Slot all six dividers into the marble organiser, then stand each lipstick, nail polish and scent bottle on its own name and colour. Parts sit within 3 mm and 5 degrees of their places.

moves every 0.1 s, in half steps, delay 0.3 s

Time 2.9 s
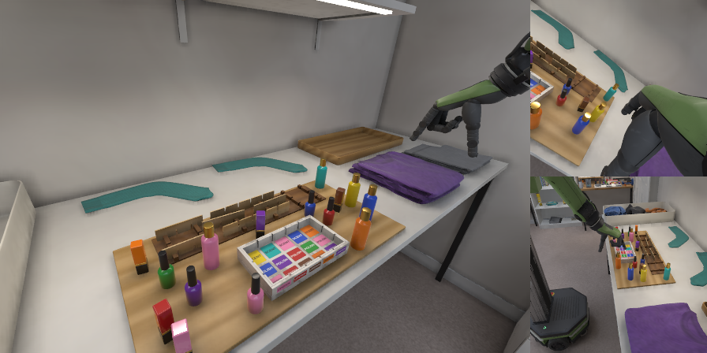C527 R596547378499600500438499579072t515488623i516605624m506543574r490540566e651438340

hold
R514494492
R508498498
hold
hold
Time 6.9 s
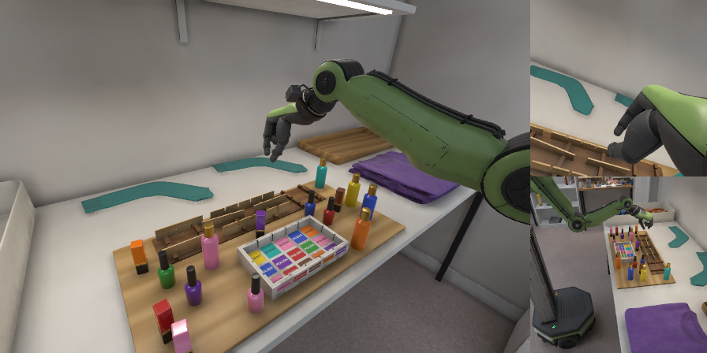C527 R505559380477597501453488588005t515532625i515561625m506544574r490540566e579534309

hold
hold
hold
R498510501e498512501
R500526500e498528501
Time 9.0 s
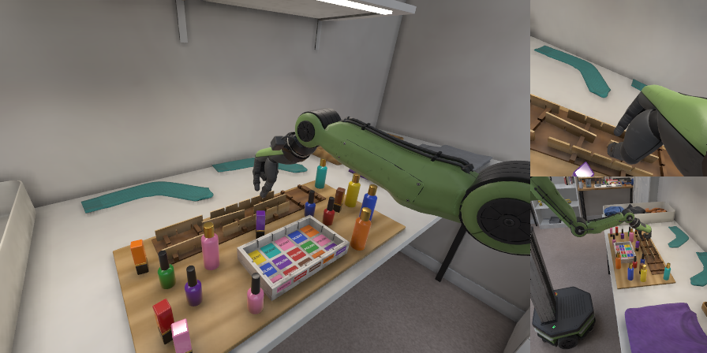C527 R502586378479598497451492587005t515532625i515561625m506544574r490540566e577544307

R500500500
hold
R500504500
R500514500
R499526498
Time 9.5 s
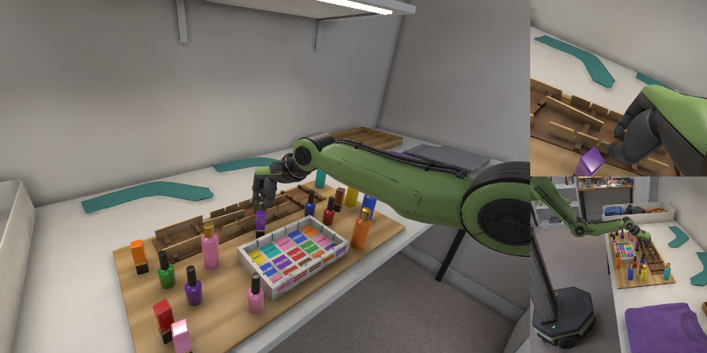C527 R502593378479598497451492587005t515532625i515561625m506544574r490540566e577544307

R499532498
R499532498
R500520500
hold
hold
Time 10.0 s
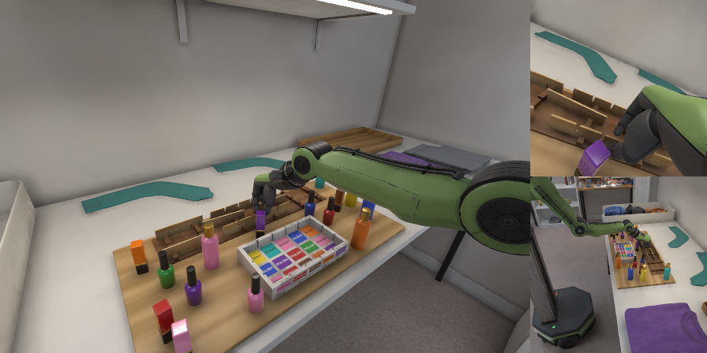C527 R501599378479598497450492587005t515532625i515561625m506544574r490540566e576544308

hold
Rt500506500i500495500
hold
Rt500506500i501495500
Rt500506500i501494500
Rt500505500
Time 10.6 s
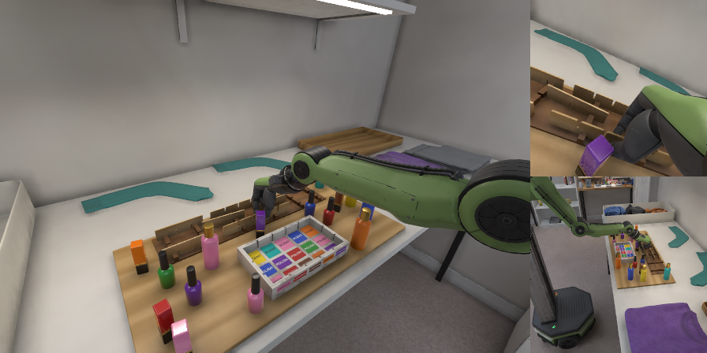C527 R501600378479598497451492587000t515536625i516558626m506544574r490540566e576543308

Rt500502499
Rt501506497i501494497m500500499r500500499
Rt501510496i501490496m500500497r500500497
Rt502513496i502489495
Rt501511496m500500497r500500497
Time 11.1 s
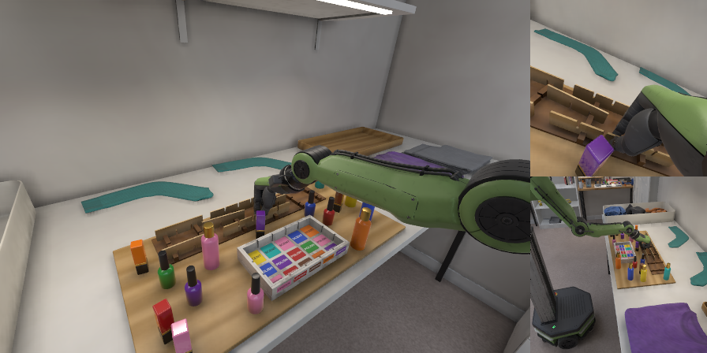C527 R501600378479598497451492587000t515539625i516554626m506544574r490540566e576543308

R500492500m500500497r500500497
R500478500m500500497
R503456498m500500497r500500497
R509432495498504501500
R521418492499506503500m500500497r500501497
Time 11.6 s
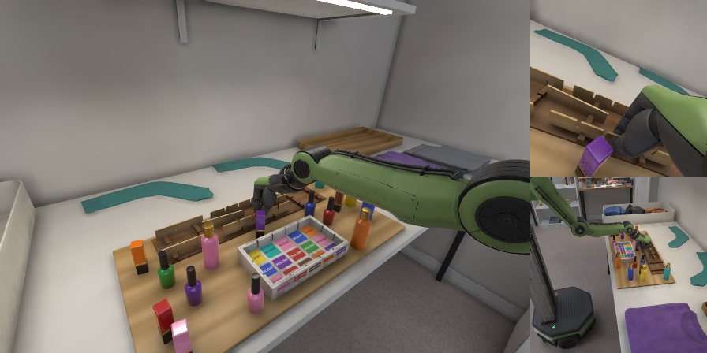C527 R501598378479598497451492587000t515541624i517554625m506544569r490540561e577544308

R537412485500508504500
R559420474503510505500
R575430466503512505500m500500497r500501498
R588446461503514505500
R598458457503516505500
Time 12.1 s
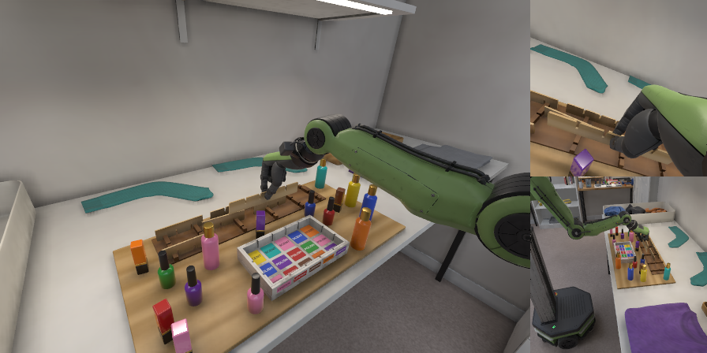C527 R507580376476597498455491589000t515541624i517554625m506544566r490541557e581546305

R604472456502516503500
R606482455501516502500
R604492456499516498500
R602502457498516497500
R589508462498512497500
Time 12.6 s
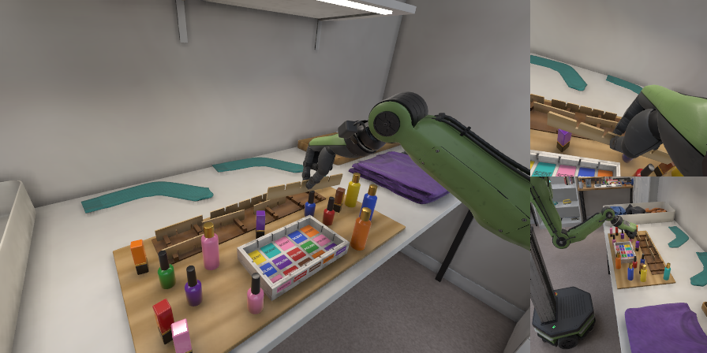C527 R531568365472596504467486593000t515541624i517554625m506544563r490542556e602553296

R569512470499508498500
R543510481
R518506491500502500500
hold
hold
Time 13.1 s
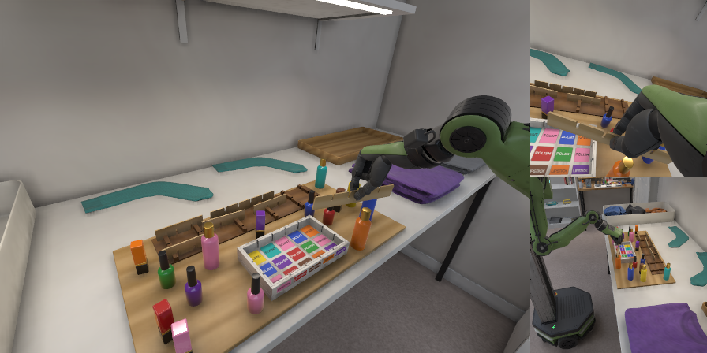C527 R553569356474596506477488596000t515541624i517554625m506544563r490542556e628551290

B500500501
B500500510
B500500528
B500500547
R496500500t502510497m500501500r500501500 B500500560
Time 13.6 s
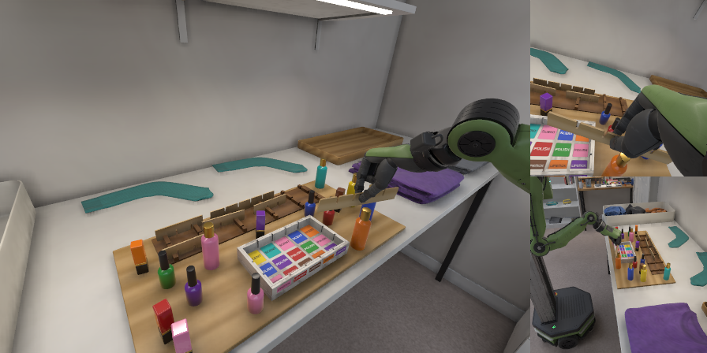C527 R554570355474596506477488596000t515541624i517554625m506544563r490542556e631550289

B500500564
B500500559
B500500547
B500500528
hold
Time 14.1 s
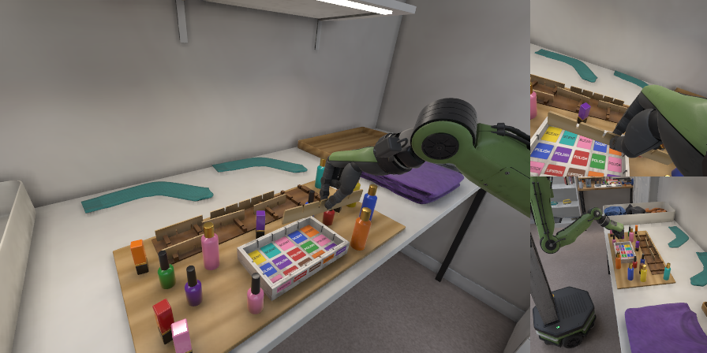C527 R530570346473596501458488590000t515541624i517554625m506545563r490543556e619550297

R503500501
hold
hold
hold
hold
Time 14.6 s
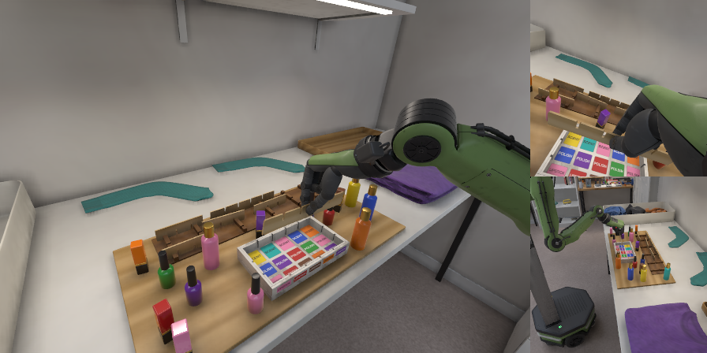C527 R525570343473596499454488588000t515541624i517554625m506545563r490543556e616550298

R501522502499500498500
R502546503495500496500
R500574504494500494500
R499586505494500494500
R499582503494500494500
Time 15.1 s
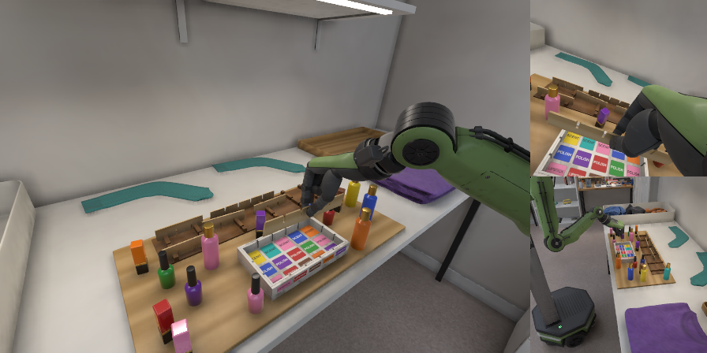C527 R526573344474597499454489588000t515541624i517554625m506545563r490543556e617550298

R501560502495500496500
R501532502
R501512502
R500508500
R500510500
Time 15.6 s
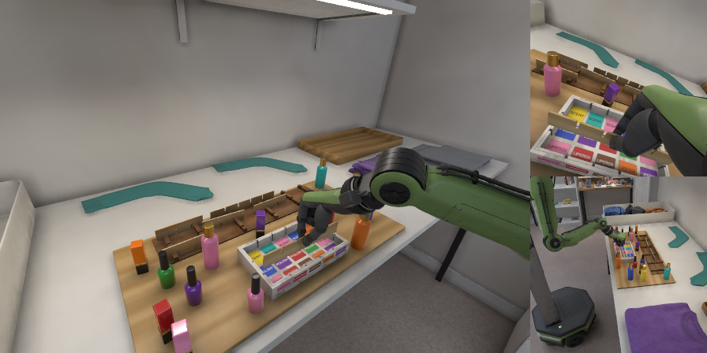C527 R526591344478597494453495588000t515541624i517554625m506545563r490543556e615552294

R503508501
R504504502
hold
R501500502
hold
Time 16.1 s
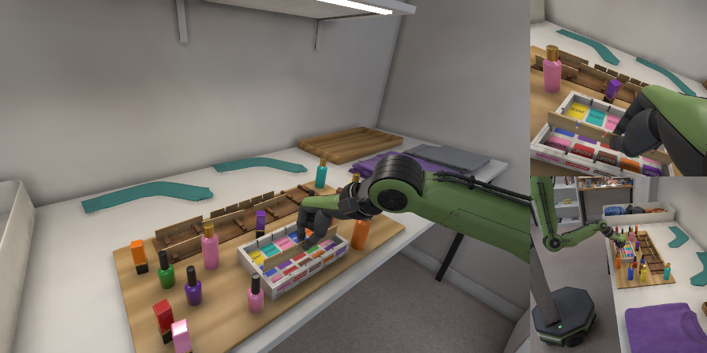C527 R526593345478597493453495588000t515541624i517554625m506545563r490543556e615552294

hold
R500504500
R500510500
R500512500
R500510500499500498500
R499510498500498496500
R499512498500496493500
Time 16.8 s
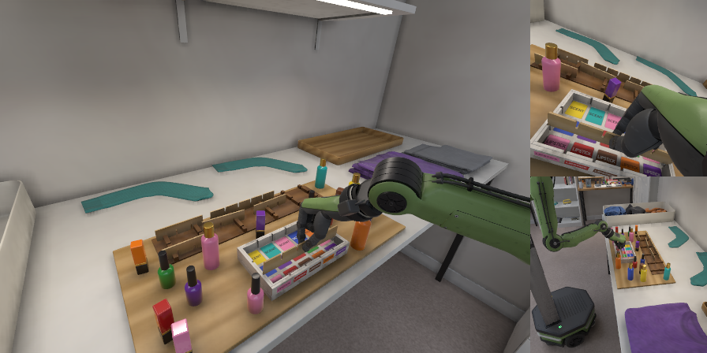C527 R526594345478597493453495588000t516541624i517554625m506545563r490543556e615552293

R497516499500496493500
R498518501500496496500
R500512500
R500504500499500498500
hold
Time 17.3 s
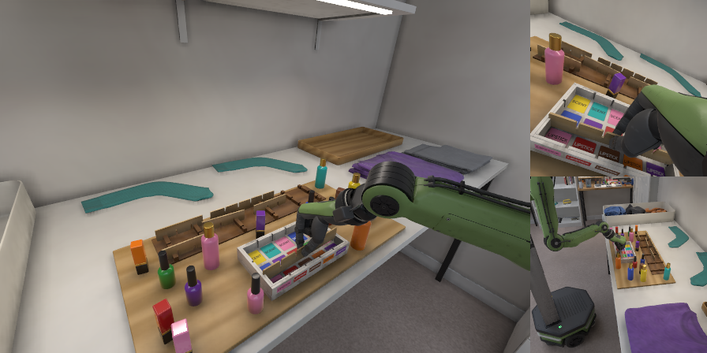C527 R526598345483598493451498587000t516541624i517554625m506545563r490543556e613552293

hold
Rt502508497i501492497
Rt500503499i500497499
Rt500499500i500501500
Rt500498500i500502500
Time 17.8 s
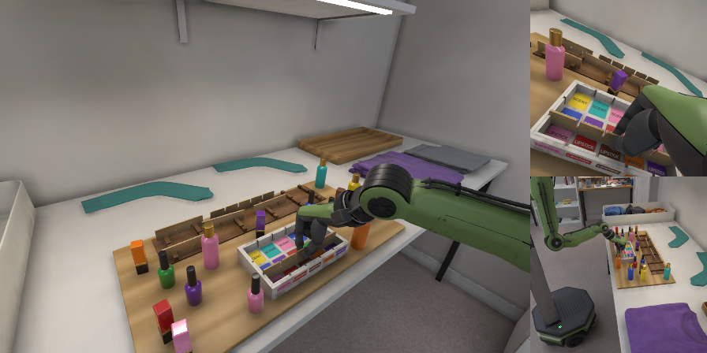C527 R526598345483598492451499587000t516541624i517554625m506545563r490543556e612552293

Rt500497500i500503500
Rt500496500i500504500
Rt500494500i499506500m500498503r500498504
Ri499504500m500499504r500499505
Rm500499508r500499505
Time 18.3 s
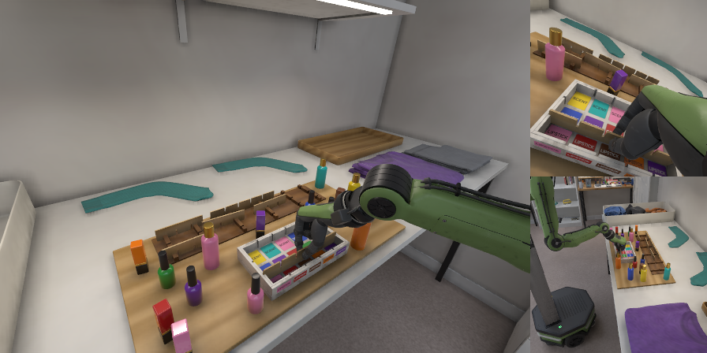C527 R526599345484598492451499587000t515537624i517557625m506545563r490543556e612552293

Rr500499506
R500496500m500500503
R500482500m500500502r500499504
R500466500500502500500m500500502
R498454504500504500500
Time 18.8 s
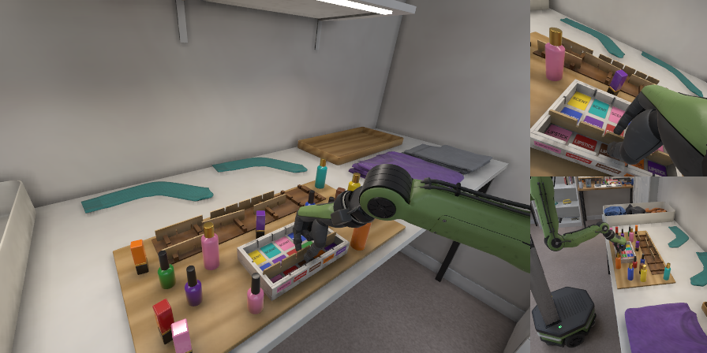C527 R526599345484598492451499587005t515533624i516561625m506543571r490541563e612552293

R492446510503504501500m500500502
R478440530507502500500
R461442552509500499500
R445460571510500497500
R436482580508500498500
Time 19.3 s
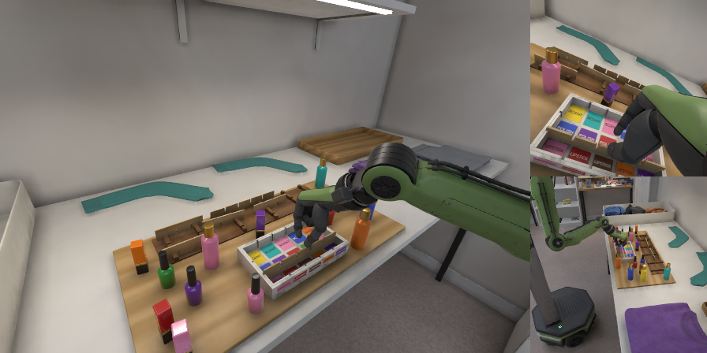C527 R525588346483598494453497588005t515533624i516561625m506543573r490540566e612552295

R435498586505502497500
R438508587505502497500
R439516585502500496500
R442522582502500496500
R445526575
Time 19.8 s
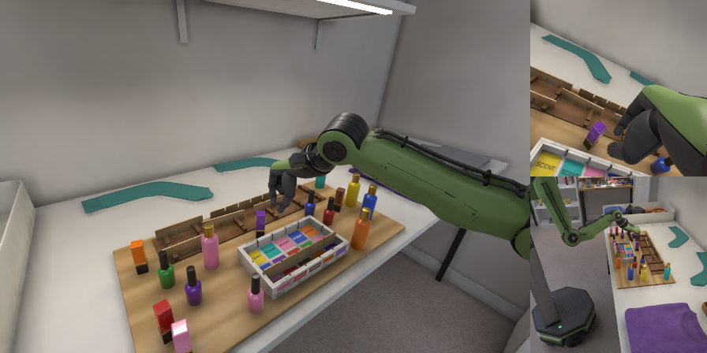C527 R510582365485599500453493588005t515533624i516561625m506543574r490540566e595551307

R451528569
R457530561502500499500
R465528554502498499500
R474524539
R485518525503498501500
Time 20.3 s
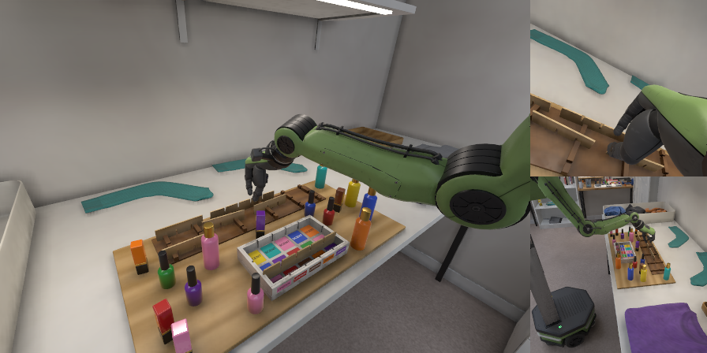C527 R495589386488599501453493588005t515533624i516561625m506543574r490540566e572541320

R494510513
hold
hold
hold
R500514500
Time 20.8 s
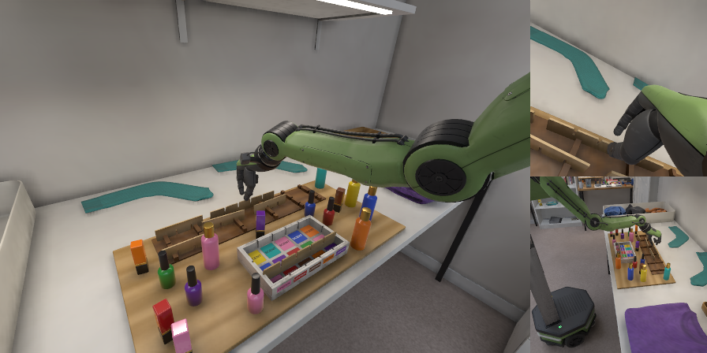C527 R491593392488599502451492587005t515533624i516561625m506543574r490540566e565536324

R500528500498500501500
R501536497
R500530500
R500518500
R500506500
hold
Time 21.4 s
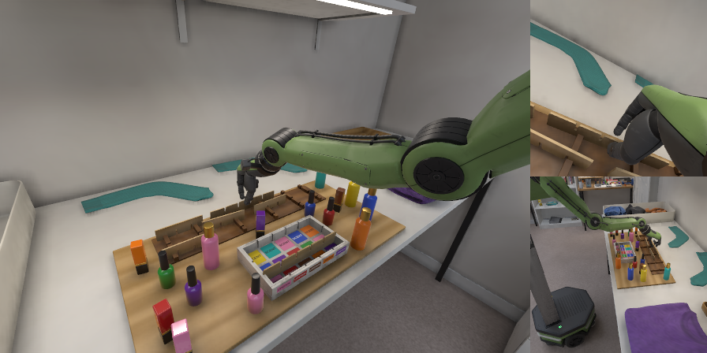C527 R491597392488599501452493587005t515533624i516561625m506543574r490540566e564536324

hold
Rt500504500i500496500
Ri500495500
Rt499504500i500495500
Rt500504500i501495500
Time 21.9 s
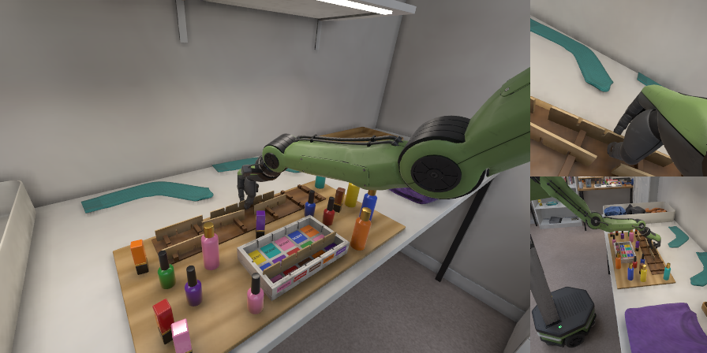C527 R491600392487599501451493587004t515533624i516561626m506543574r490540566e563536324

Rt500504500i501495500
Rt500504500i501495500
R499498498t500504500i500499499
R499488498t500502499i500495498
R499476498t501507498i501491497m500500498r500500499
